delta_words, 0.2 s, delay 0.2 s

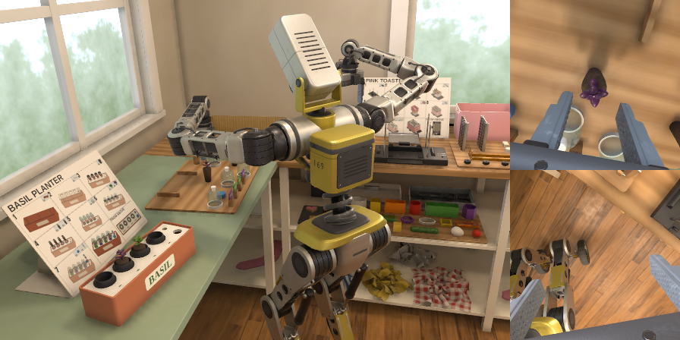R 343 466 1744, 0 100 0, 85 0 53, 110. L -232 635 1693, 0 100 0, 22 0 98, 47. Base. Camera 1583, -2 39 92, 100 6 0

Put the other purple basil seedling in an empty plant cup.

R right 0 L left 1 down 40 near 1 tipaway 0 B500500500
